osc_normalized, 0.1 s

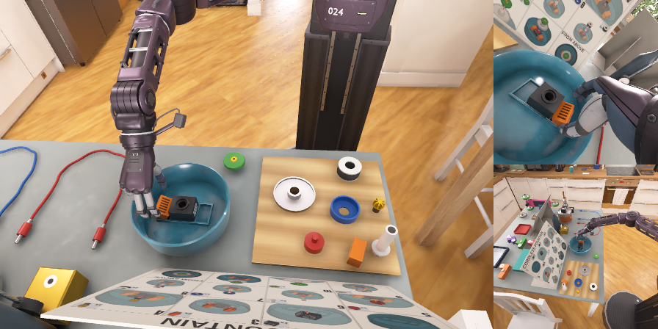R 654 -286 919, -2 7 -100, 98 21 0, 54, tips 13 6 105, 20 72 106, 5 72 105, -8 34 56, -18 33 50. Base. Camera 922 28 1433, -60 -25 -76, -32 95 -6

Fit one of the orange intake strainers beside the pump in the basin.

[0.001, 0.000, -0.025, 0.000, 0.000, 0.000, -0.34, 0.000, 0.000, 0.000, 0.000, 0.000, 0.000, 0.000, 0.000, 0.000, 0.000, 0.000, 0.000, 0.000, 0.000, 0.000, 0.000, 0.000, 0.000]
